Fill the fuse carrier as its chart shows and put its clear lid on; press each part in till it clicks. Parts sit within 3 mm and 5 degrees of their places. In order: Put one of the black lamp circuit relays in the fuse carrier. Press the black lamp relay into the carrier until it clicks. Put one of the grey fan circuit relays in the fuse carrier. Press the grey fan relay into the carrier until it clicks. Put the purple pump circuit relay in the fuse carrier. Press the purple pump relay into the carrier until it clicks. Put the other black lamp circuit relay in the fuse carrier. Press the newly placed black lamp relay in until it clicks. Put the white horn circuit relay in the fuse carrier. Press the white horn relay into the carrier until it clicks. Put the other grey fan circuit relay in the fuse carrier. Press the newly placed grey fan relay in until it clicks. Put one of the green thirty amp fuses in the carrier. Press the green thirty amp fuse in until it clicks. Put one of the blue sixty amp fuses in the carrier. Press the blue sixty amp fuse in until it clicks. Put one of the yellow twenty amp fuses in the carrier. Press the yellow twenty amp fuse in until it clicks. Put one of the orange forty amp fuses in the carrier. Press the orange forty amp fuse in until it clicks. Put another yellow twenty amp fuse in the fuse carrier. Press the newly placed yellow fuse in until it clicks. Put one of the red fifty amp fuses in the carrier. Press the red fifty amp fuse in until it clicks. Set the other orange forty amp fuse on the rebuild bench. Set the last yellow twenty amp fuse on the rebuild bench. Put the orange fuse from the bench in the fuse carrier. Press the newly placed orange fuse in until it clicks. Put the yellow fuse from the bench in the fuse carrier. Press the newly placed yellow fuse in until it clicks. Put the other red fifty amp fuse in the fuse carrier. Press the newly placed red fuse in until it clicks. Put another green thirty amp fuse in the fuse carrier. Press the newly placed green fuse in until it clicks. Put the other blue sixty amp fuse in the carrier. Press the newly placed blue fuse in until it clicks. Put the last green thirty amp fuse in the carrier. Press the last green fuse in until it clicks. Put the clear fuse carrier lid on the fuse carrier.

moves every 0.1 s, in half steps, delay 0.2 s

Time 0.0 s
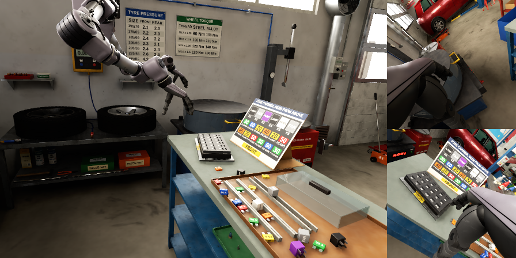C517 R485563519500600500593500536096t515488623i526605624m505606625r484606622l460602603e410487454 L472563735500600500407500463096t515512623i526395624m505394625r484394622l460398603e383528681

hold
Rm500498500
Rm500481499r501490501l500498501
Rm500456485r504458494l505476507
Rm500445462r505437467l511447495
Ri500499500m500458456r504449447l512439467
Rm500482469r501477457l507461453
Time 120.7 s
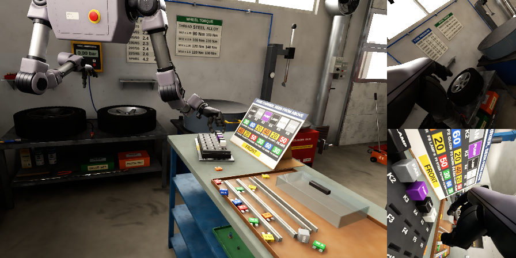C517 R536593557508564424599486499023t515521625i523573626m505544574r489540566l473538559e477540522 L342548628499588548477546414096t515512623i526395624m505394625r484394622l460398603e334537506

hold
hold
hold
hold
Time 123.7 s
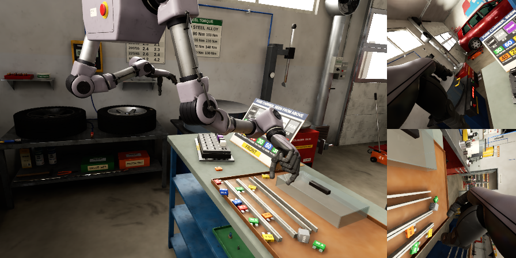C517 R577591422458573446576495435022t515521625i523572626m505544574r489540566l473538559e508540430 L470548593530588537427546449096t515512623i526395624m505394625r484394622l460398603e384537506

B484460432
B486465441
B488469448
B490473455
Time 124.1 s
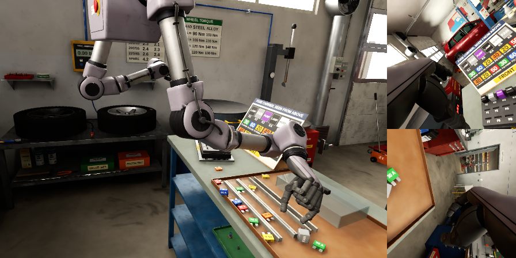C517 R570591377448573456561495421022t515521625i523572626m505544574r489540566l473538559e503540399 L500548566537588530419546465096t515512623i526395624m505394625r484394622l460398603e398537499

B493479464
B495485474
B497491485
hold
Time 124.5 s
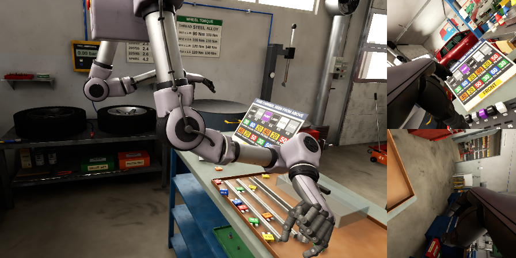C517 R561591353444573462551495414022t515521625i523572626m505544574r489540566l473538559e498540380 L515548549540588526415546475096t515512623i526395624m505394625r484394622l460398603e406537493

hold
hold
hold
hold
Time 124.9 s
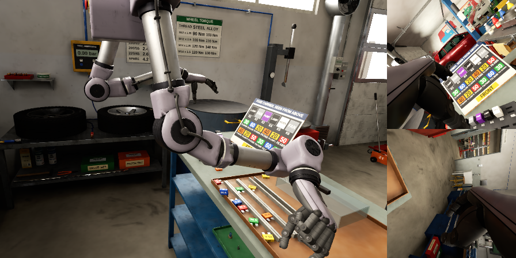C517 R560591350443573463550495413022t515521625i523572626m505544574r489540566l473538559e496540377 L516548546541588525415546476096t515512623i526395624m505394625r484394622l460398603e407537492

R512508512515494492500
R526516529530488484500
R538522539543482478500
R543526546549478473500
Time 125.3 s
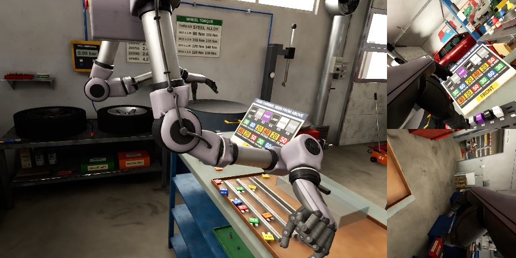C517 R561592351446577466552499415022t515521625i523572626m505544574r489540566l473538559e496540377 L516548546541588525415546476096t515512623i526395624m505394625r484394622l460398603e407537493

R546528550554476470500
R546528554558474467500
R547526558562474465500
R543522558562476465500
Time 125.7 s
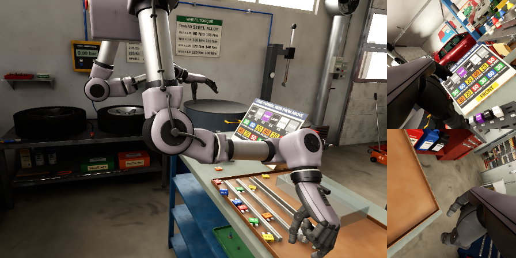C517 R571598362466593490566516427022t515521625i523572626m505544574r489540566l473538559e491539372 L516548546541588525415546476096t515512623i526395624m505394625r484394622l460398603e407537493

R539520561564478464500
R537516559564480464500
R531514558563484463500
R526514555563490461500
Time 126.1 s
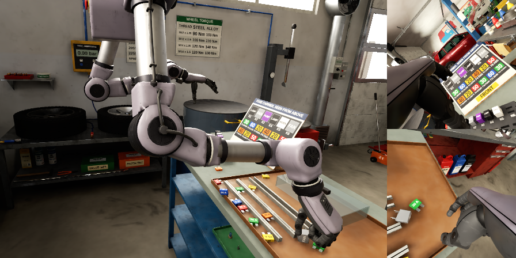C517 R580603376487596526582525448022t515521625i523572626m505544574r489540566l473538559e487536362 L517548546541588525415546476096t515512623i526395624m505394625r484394622l460398603e407537493

R518516552559498461500
R513518549551506462500
R506520542542512468500
R503522534532514473500
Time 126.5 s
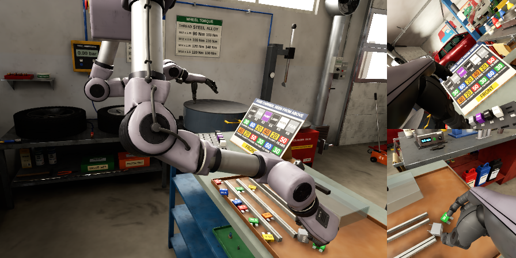C517 R586605388508577563591521463022t515521625i523572626m505544574r489540566l473538559e484535357 L517548546541588525415546476096t515512623i526395624m505394625r484394622l460398603e407537493

R503514518518510483500
R501506506
hold
hold
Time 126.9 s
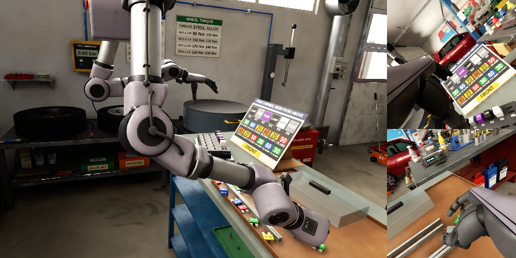C517 R588608395524562575590514460022t515521625i523572626m505544574r489540566l473538559e482537362 L516548546541588525415546476096t515512623i526395624m505394625r484394622l460398603e407537492

hold
hold
R500500500
R500500502
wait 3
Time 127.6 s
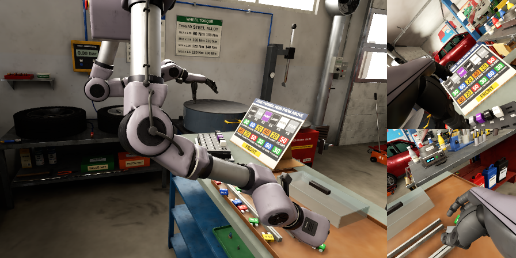C517 R588608395524562575590514460022t515521625i523572626m505544574r489540566l473538559e482537362 L517548546541588525415546476096t515512623i526395624m505394625r484394622l460398603e407537492

R500514500
R500530500502502500500
R500536500
R500534500
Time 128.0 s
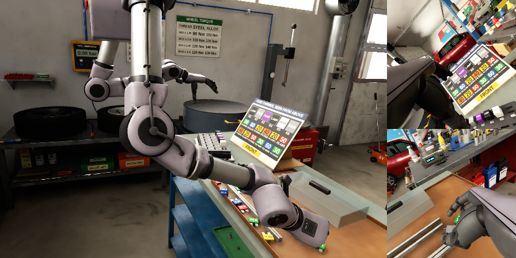C517 R588610395524562575590514460022t515521625i523572626m505544574r489540566l473538559e482537362 L516548546541588525415546476096t515512623i526395624m505394625r484394622l460398603e407537492

R500530500
R500524500
R500518500
R500512500
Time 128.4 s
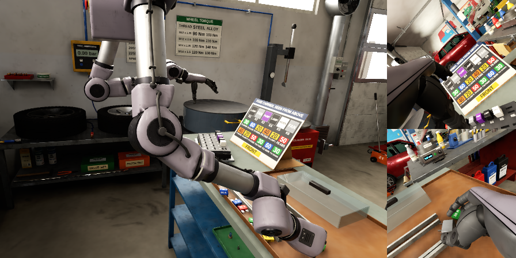C517 R588616395525561575590514459022t515521625i523572626m505544574r489540566l473538559e486538365 L517548546541588525415546476096t515512623i526395624m505394625r484394622l460398603e407537492

hold
hold
hold
Rt501504500i500496500
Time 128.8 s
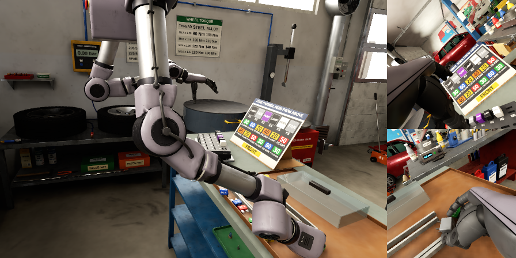C517 R588618395525561575590514459022t515521625i523572626m505544574r489540566l473538559e488538365 L517548546541588525415546476096t515512623i526395624m505394625r484394622l460398603e407537492

Rt500506500i499494500
hold
Rt500506500i499494500
Rt500503500i500499500
Rt501511497i499489497m500500499r500500499
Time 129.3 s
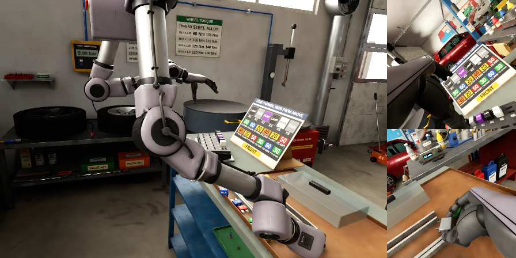C517 R588618395525561575590514459014t515527625i522566626m505544574r489540566l473538559e488538365 L517548546541588525415546476096t515512623i526395624m505394625r484394622l460398603e407537492

Rt502521493i498479492m500500497r500500497l500500497
Rt503529489i497471487
R500498498m500500497r500500497
R500494498m500500497r500500497l500500498
R500486498t506528490m500500497l500500498
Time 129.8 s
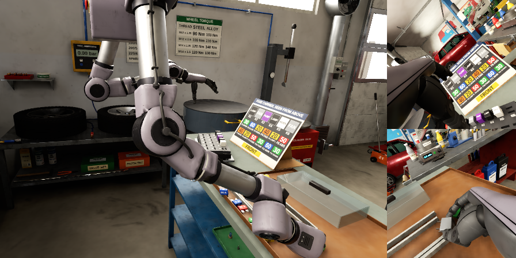C517 R588618395525561575590514459011t513529624i522565626m505544571r489540563l473538556e488538365 L517548546541588525415546476096t515512623i526395624m505394625r484394622l460398603e407537492

R500474500m500500497r500500497l500500498
R500464502
R500454502i498472488m500500497r500501497l500501498
R500460502
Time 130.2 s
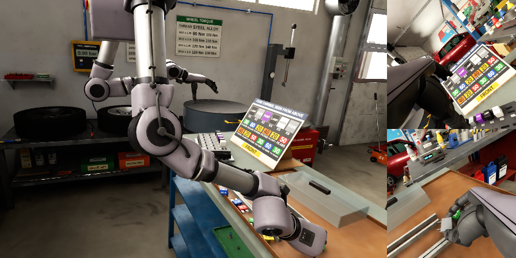C517 R588614395525561575590514459010t512529624i522564625m505544567r489540560l473538554e486538364 L517548546541588525415546476096t515512623i526395624m505394625r484394622l460398603e407537492

R500478500
R500494500t509528489m500501498r500501498l500501498
hold
hold
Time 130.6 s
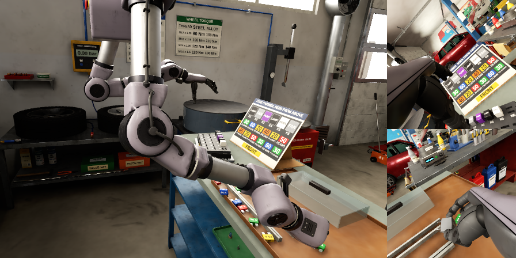C517 R588608395525561575590514459010t512529624i522564625m505544565r488541557l473539553e482537362 L516548546541588525415546476096t515512623i526395624m505394625r484394622l460398603e407537493

R492490475489494510500
R483482452477488522500
R473478427464490531500
R468482422455496537500
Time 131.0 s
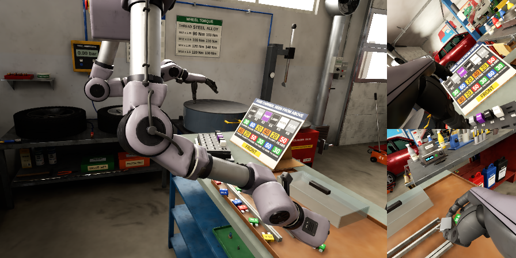C517 R586607392520566573590516461011t514529624i522565626m505545564r488542556l472540551e482537361 L516548547541588525415546476096t515512623i526395624m505394625r484394622l460398603e407537492

R462486417447502540500
R457488413443508539500
R453486416440516535500
R447484413438522533500
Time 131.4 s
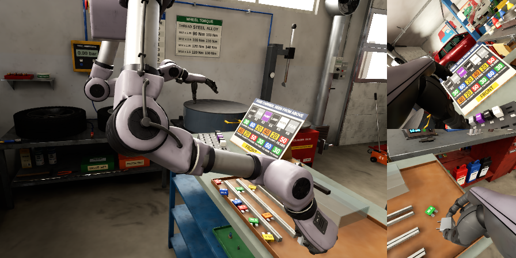C517 R579604375499588548586525455011t514529624i522565626m505545564r488542556l472540551e480531350 L517548546541588525415546476096t515512623i526395624m505394625r484394622l460398603e407537493

R443482413440524531500
R439482414440526529500
R435478416438528529500
R434476419439530527500
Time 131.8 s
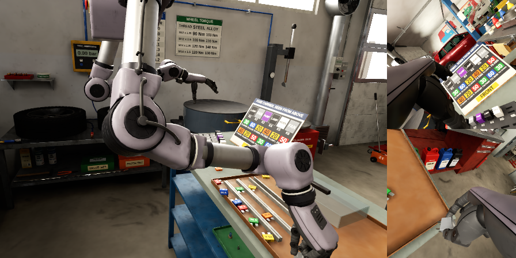C517 R567601356483598510572519433011t514529624i522565626m505545564r488542556l472540551e479531349 L517548546541588525415546476096t515512623i526395624m505394625r484394622l460398603e407537493

R436474422443530526500
R436474424445528524500
R446478437453524521500
R454482450460520518500
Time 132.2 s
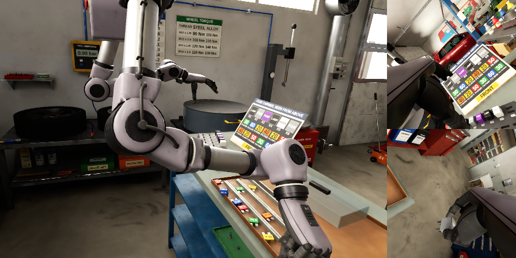C517 R554596338465591477554500416011t514529624i522565626m505545564r488542556l472540551e479533353 L516548546541588525415546476096t515512623i526395624m505394625r484394622l460398603e407537492

R474490473477512511500
R491498491491504505500
hold
hold
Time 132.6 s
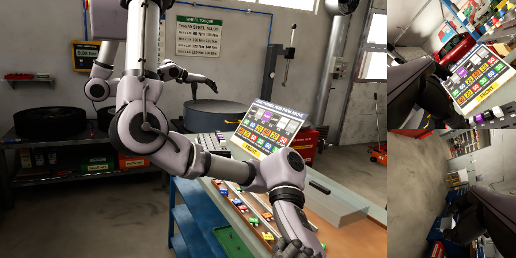C517 R546592329453580462545485412011t514529624i522565626m505545564r488542556l472540551e480534355 L517548546541588525415546476096t515512623i526395624m505394625r484394622l460398603e407537492

R500500500500500502500
B501503505
R500500500 B503508513
B504515524
